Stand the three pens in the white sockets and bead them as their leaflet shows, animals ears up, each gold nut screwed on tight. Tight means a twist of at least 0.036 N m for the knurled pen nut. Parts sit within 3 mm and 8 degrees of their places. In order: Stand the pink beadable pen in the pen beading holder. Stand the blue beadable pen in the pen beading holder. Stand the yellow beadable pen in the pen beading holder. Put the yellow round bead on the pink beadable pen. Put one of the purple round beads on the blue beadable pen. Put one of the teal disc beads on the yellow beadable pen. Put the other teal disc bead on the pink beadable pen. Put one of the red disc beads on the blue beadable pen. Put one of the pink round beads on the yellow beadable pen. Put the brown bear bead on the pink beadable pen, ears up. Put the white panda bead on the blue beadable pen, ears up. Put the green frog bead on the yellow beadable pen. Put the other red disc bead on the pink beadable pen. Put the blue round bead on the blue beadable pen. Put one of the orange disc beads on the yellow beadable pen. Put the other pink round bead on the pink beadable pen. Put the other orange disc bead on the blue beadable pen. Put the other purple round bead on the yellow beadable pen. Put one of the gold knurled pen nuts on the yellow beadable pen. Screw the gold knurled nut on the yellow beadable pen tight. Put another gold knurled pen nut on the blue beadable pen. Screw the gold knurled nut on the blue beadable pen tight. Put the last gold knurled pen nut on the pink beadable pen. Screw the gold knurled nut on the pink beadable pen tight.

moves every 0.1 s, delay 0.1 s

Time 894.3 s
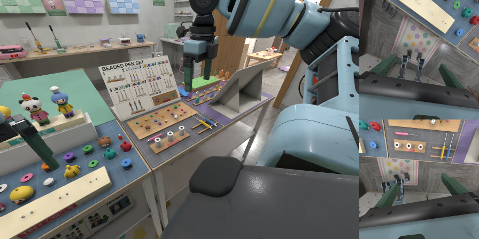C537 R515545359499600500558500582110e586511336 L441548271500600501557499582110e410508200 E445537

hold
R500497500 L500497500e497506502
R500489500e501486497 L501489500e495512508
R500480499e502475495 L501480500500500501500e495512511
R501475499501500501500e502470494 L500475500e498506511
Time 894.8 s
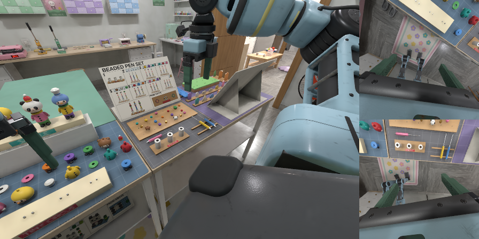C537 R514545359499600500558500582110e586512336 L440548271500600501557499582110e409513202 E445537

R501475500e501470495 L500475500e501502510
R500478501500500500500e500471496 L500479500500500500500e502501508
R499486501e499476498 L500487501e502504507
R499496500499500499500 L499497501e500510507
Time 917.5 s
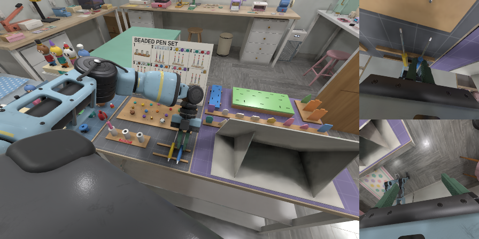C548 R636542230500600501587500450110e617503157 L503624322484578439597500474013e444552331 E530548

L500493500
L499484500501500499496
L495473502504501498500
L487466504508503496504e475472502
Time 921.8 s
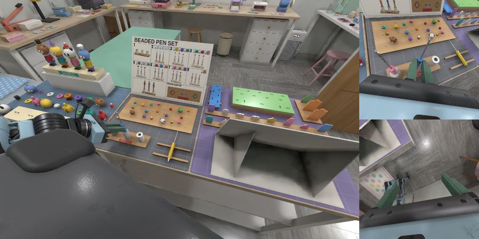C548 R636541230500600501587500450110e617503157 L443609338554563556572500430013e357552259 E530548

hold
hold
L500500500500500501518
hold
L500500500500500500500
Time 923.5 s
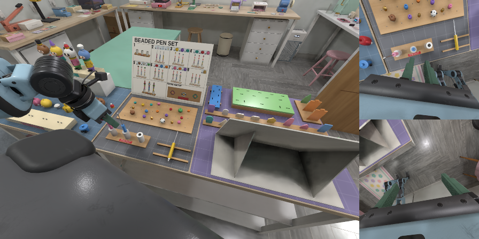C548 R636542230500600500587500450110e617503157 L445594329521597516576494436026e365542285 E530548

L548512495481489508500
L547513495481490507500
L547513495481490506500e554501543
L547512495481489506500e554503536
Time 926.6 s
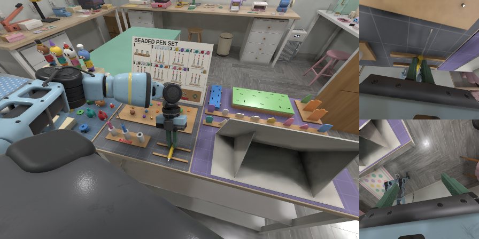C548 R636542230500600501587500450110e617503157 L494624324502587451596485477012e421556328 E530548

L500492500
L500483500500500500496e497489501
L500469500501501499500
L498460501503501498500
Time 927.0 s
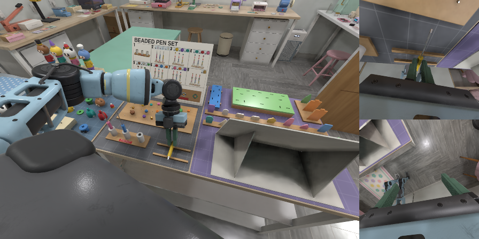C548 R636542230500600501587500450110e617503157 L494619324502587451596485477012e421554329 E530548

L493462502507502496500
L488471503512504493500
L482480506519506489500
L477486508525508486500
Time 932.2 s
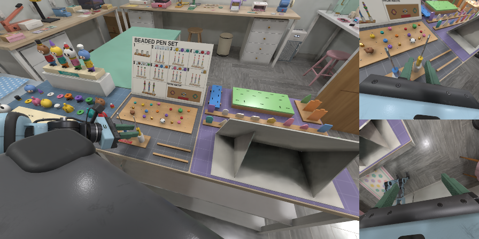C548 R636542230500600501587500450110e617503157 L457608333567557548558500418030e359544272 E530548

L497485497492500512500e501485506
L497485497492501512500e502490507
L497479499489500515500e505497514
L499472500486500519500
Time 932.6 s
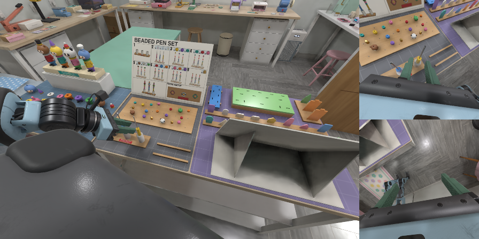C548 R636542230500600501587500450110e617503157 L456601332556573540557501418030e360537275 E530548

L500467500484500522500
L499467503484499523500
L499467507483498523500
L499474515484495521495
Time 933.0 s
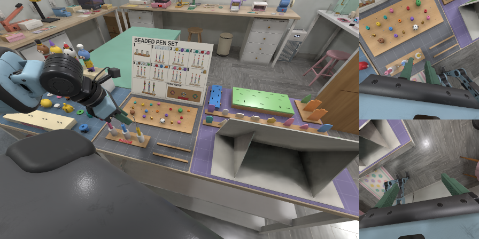C548 R636541230500600501587500450110e617503157 L455588332530593522558500418030e367540290 E530548

L498493531488489515500
L497511544493484509500
L495522548496483505500
L495526548498483503500
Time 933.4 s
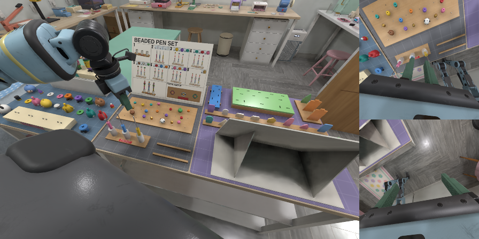C548 R636542230500600501587500450110e617503157 L454584343507600505568499427025e381543308 E530548

L496527548499483502500
L497526548500483501500
L496527548500483502500
L496527548499482502500e526507517
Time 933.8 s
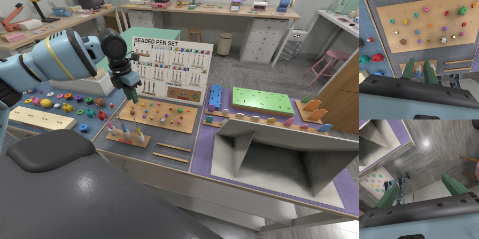C548 R636541230500600501587500450110e617503157 L453595363504600502584498445025e389547315 E530548

L496528548499483502500
L496529545500484502500
L496536537501487502500
L497537527501490501500
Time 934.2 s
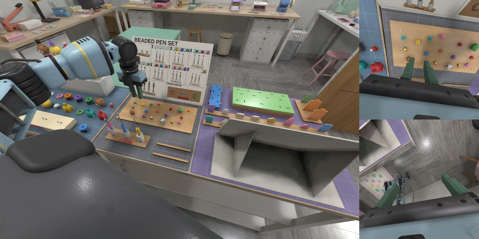C548 R636541230500600501587500450110e617503157 L451606382501600499594499467025e402551322 E530548

L498529515
L498518507
L499509503
L499504501501499501500
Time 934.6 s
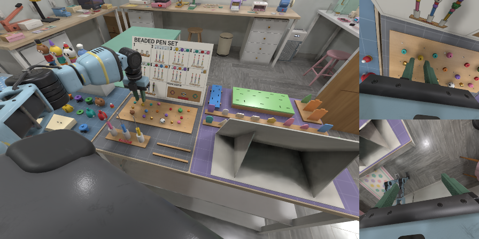C548 R636541230500600501587500450110e617503157 L451618389501600499597499475025e408556324 E530548

hold
hold
hold
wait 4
L502504499
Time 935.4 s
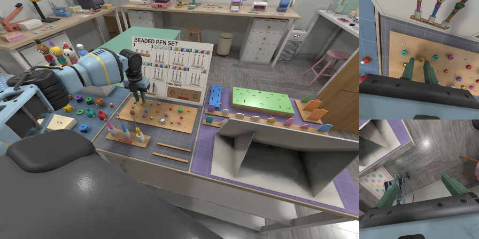C548 R636541230500600501587500450110e617503157 L450619389500600500597500476025e409556324 E530548

L503508499
L503511499
L502512499
L501511499
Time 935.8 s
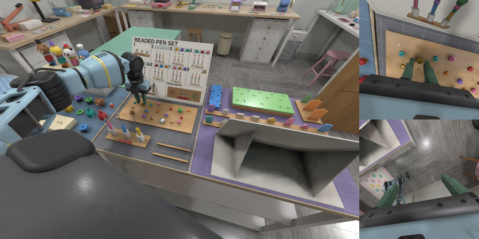C548 R636541230500600501587500450110e617503157 L451623389500600500597500476025e409558324 E530548

L501509500
hold
L500501500
hold
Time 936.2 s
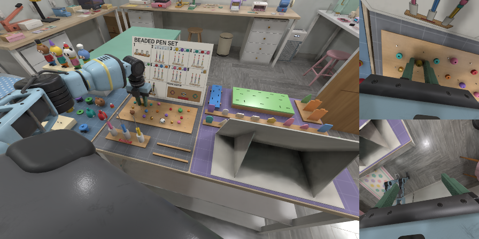C548 R636541230500600501587500450110e617503157 L452626389500600500597500476025e410559324 E530548

L500500500500500500497
hold
L500500500500501500497
hold
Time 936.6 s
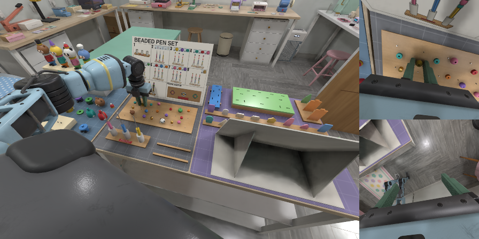C548 R636541230500600501587500450110e617503157 L452626389500600500597500476019e410559324 E530548

L500500500500500500497
hold
L500500500500500500497
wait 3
L500496500
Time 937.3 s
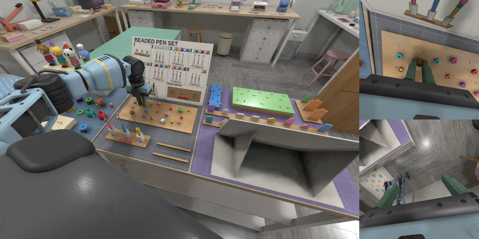C548 R636541230500600501587500450110e617503157 L452626389500600500597500476015e410559324 E530548

L500489500
L499478497e493487500
L496466493
L491459484
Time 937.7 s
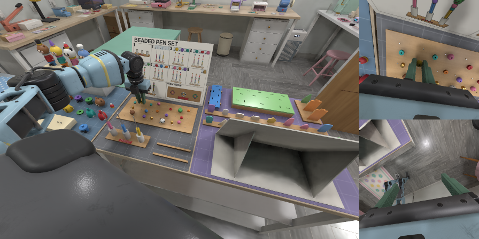C548 R636541230500600501587500450110e617503157 L451619388500600500597500476015e409557324 E530548

L487461475
L484465469
L482467466
L482468464
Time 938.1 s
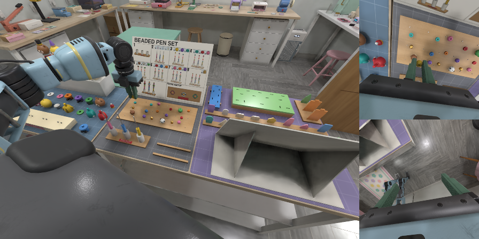C548 R636542230500600501587500450110e617503157 L446603377500600501597500475015e397550319 E530548

L482468464
L481471463
L480474461
L479480459
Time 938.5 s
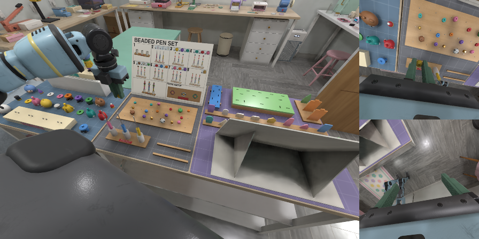C548 R636542230500600501587500450110e617503157 L438590361500600501597500476015e383545310 E530548

L478488458
L481495464
L488499475
L494501486
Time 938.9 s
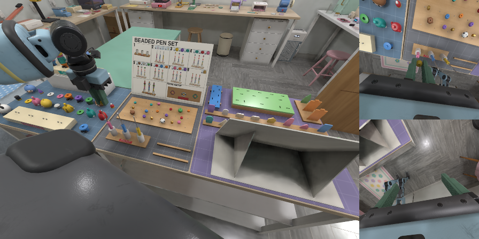C548 R636542230500600501587500450110e617503157 L429585346500600501597500475015e372541297 E530548

L497501494
hold
L499500499499500500500
hold
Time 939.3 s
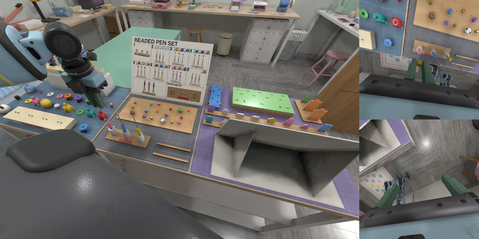C548 R636542230500600501587500450110e617503157 L428586343500600500597500476015e369540293 E530548

L500500500
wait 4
L501503498
L501506497
L500506498
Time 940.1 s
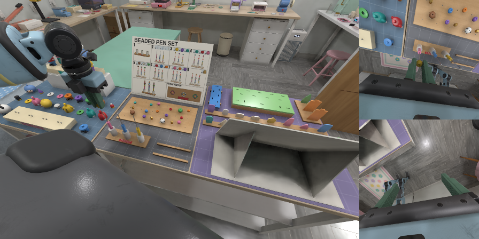C548 R636542230500600501587500450110e617503157 L428586343500600500597500476015e369540293 E530548

L500505499
L500506500
L500509500
L500519500
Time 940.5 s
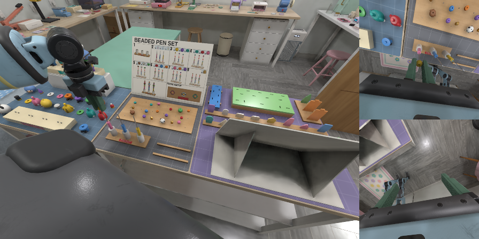C548 R636542230500600501587500450110e617503157 L428589342500600500597500476015e369540293 E530548

L500529500
L499535500
L500533500
L500522500
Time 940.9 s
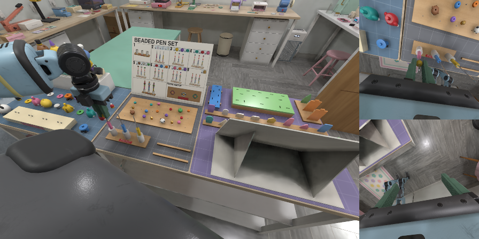C548 R636542230500600501587500450110e617503157 L428600342500600500597500476015e369541293 E530548

L500509500
L500502500
hold
hold
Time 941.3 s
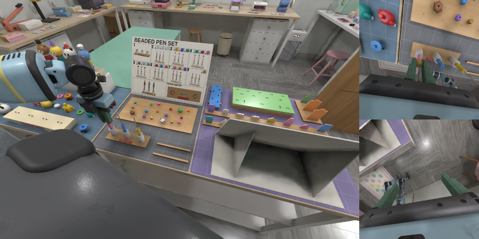C548 R636542230500600501587500450110e617503157 L428606342500600500597500476015e369541293 E530548

L500501500500500500514
hold
hold
hold
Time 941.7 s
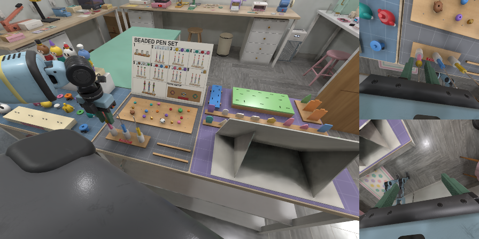C548 R636542230500600501587500450110e617503157 L428606342500600500597500476029e369541293 E530548

L501498504
L502497509
L508497517
L517498525
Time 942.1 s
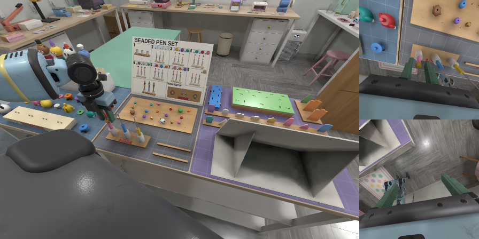C548 R636542230500600501587500450110e617503157 L429605345500600500597500475029e370542294 E530548

L526502529500500500497e524511530
L534507528e529511532
L537511525501500500500e530511530
L537515523e532512528
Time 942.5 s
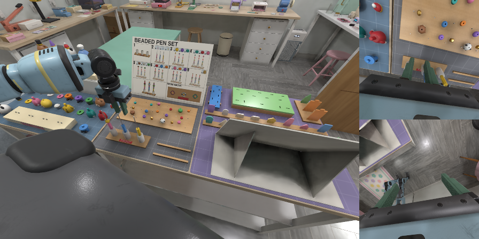C548 R636542230500600501587500450110e617503157 L441607356500600499597500476026e379546306 E530548

L534519522
L529525520
L521525515
L512518510
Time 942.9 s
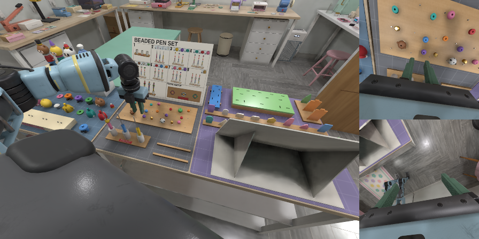C548 R636541230500600501587500450110e617503157 L455616365500600500597500476026e393552317 E530548

L506510505
L502504502
L501501501
hold
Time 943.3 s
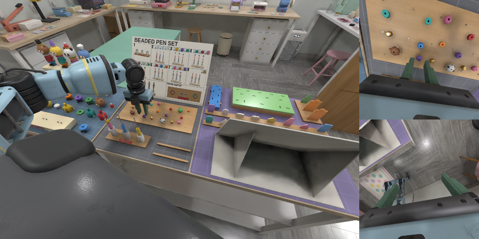C548 R636541230500600501587500450110e617503157 L457619367500600500597500476026e397554319 E530548

hold
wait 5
L500507500
L499514500
L499517500
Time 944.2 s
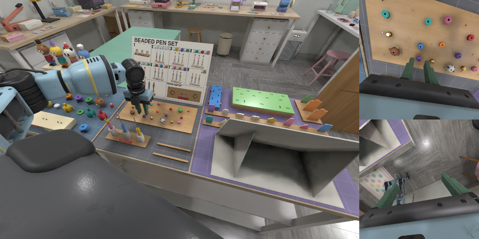C548 R636542230500600501587500450110e617503157 L457620368500600500597500476026e397555319 E530548

L500513500
L501508500
hold
L500500500
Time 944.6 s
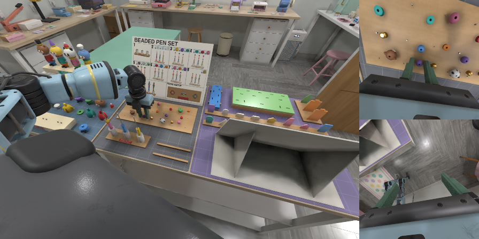C548 R636542230500600501587500450110e617503157 L457626367500600500597500476026e398557319 E530548

L500500500500500500497
hold
L500500500500500500497
hold
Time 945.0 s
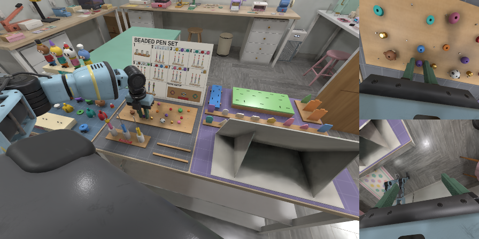C548 R636542230500600501587500450110e617503157 L457626368500600500597500476023e398557319 E530548

L500499500500500500497
hold
L500500500500500500497
hold
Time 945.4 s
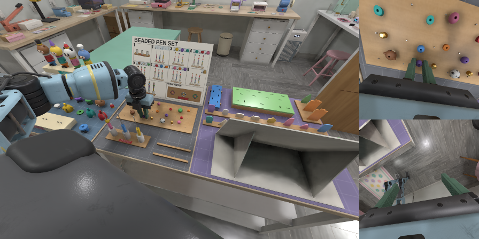C548 R636542230500600501587500450110e617503157 L457626368500600500597500476018e398557319 E530548

L500500500500500500497
hold
L500499500
L500492500
L499481499
L498467495
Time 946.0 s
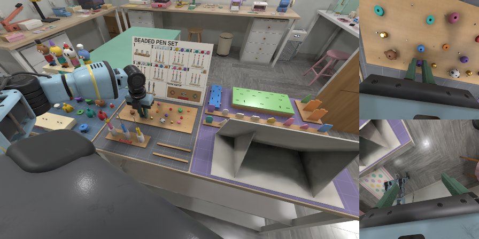C548 R636542230500600501587500450110e617503157 L457625367500600500597500476015e398556319 E530548

L495456489e487482495
L492451482e482480491
L488453475e478482487
L487455471
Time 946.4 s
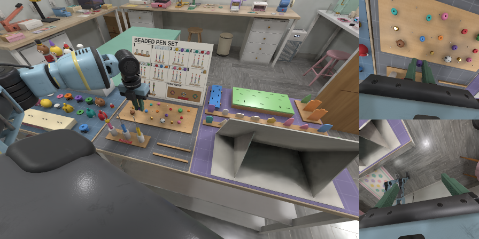C548 R636542230500600501587500450110e617503157 L455608363500600501597500476015e393550317 E530548

L486457469
L484464465
L483473462
L486485469
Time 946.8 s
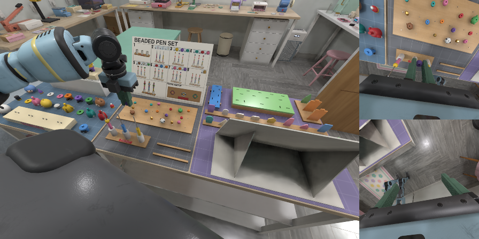C548 R636542230500600501587500450110e617503157 L449590350500600501597500476015e383544310 E530548

L491495479
L495500489
L498500495
hold
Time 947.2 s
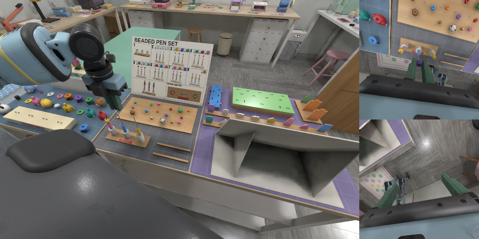C548 R636542230500600501587500450110e617503157 L445586340500600501597500476015e377542303 E530548

hold
hold
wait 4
L499503498
L499505496
